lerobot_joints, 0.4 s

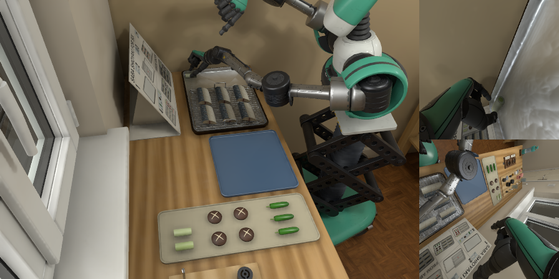R joints 124 10 -59 73 85 -98 -56, 536 32 419, 70 -22 -69, -16 88 -44, 72, tips 15 -12 123, 15 105 124, 6 43 74, -10 40 66, -21 40 59. L joints 87 -14 -84 46 46 -36 -17, 661 -239 36, 64 6 -76, -20 98 -9, 16, tips 15 -26 124, 15 -69 125, 7 -45 63, -10 -43 56, -22 -42 51. Torso joints 183. Base. Camera 524 1075 890, 3 -72 -70, -100 -4 0
{"right_j1.pos": 123.8, "right_j2.pos": 10.2, "right_j3.pos": -59.0, "right_j4.pos": 73.4, "right_j5.pos": 84.5, "right_j6.pos": -97.7, "right_j7.pos": -55.9, "right_grip.pos": 75, "right_thumb_x.pos": 15.1, "right_thumb_y.pos": -12.1, "right_thumb_z.pos": 123.0, "right_index_x.pos": 15.0, "right_index_y.pos": 105.5, "right_index_z.pos": 123.7, "right_middle_x.pos": 6.1, "right_middle_y.pos": 43.4, "right_middle_z.pos": 74.1, "right_ring_x.pos": -10.1, "right_ring_y.pos": 39.9, "right_ring_z.pos": 66.3, "right_little_x.pos": -21.2, "right_little_y.pos": 39.6, "right_little_z.pos": 59.3, "left_j1.pos": 87.5, "left_j2.pos": -14.1, "left_j3.pos": -83.9, "left_j4.pos": 45.8, "left_j5.pos": 46.0, "left_j6.pos": -35.8, "left_j7.pos": -16.6, "left_grip.pos": 17, "left_thumb_x.pos": 14.6, "left_thumb_y.pos": -25.8, "left_thumb_z.pos": 124.2, "left_index_x.pos": 15.3, "left_index_y.pos": -69.2, "left_index_z.pos": 124.8, "left_middle_x.pos": 6.9, "left_middle_y.pos": -45.4, "left_middle_z.pos": 62.8, "left_ring_x.pos": -9.6, "left_ring_y.pos": -42.5, "left_ring_z.pos": 56.0, "left_little_x.pos": -22.0, "left_little_y.pos": -41.7, "left_little_z.pos": 50.6, "t1.pos": 183.3, "forward.pos": 0.0, "left.pos": 0.0, "turn_left.pos": 0.0}

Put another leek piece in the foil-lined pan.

{"right_j1.pos": 123.9, "right_j2.pos": 10.1, "right_j3.pos": -59.0, "right_j4.pos": 73.2, "right_j5.pos": 84.5, "right_j6.pos": -97.7, "right_j7.pos": -56.0, "right_grip.pos": 75, "right_thumb_x.pos": 15.1, "right_thumb_y.pos": -12.1, "right_thumb_z.pos": 123.0, "right_index_x.pos": 15.0, "right_index_y.pos": 105.5, "right_index_z.pos": 123.7, "right_middle_x.pos": 6.1, "right_middle_y.pos": 43.4, "right_middle_z.pos": 74.1, "right_ring_x.pos": -10.1, "right_ring_y.pos": 39.9, "right_ring_z.pos": 66.3, "right_little_x.pos": -21.2, "right_little_y.pos": 39.6, "right_little_z.pos": 59.3, "left_j1.pos": 93.6, "left_j2.pos": 0.7, "left_j3.pos": -84.7, "left_j4.pos": 65.9, "left_j5.pos": 50.3, "left_j6.pos": -42.7, "left_j7.pos": -13.4, "left_grip.pos": 23, "left_thumb_x.pos": 15.1, "left_thumb_y.pos": -21.9, "left_thumb_z.pos": 124.2, "left_index_x.pos": 14.3, "left_index_y.pos": -72.6, "left_index_z.pos": 125.6, "left_middle_x.pos": 5.9, "left_middle_y.pos": -43.2, "left_middle_z.pos": 72.7, "left_ring_x.pos": -9.5, "left_ring_y.pos": -40.6, "left_ring_z.pos": 63.9, "left_little_x.pos": -21.5, "left_little_y.pos": -40.2, "left_little_z.pos": 56.3, "t1.pos": 182.9, "forward.pos": 0.0, "left.pos": 0.0, "turn_left.pos": 0.0}
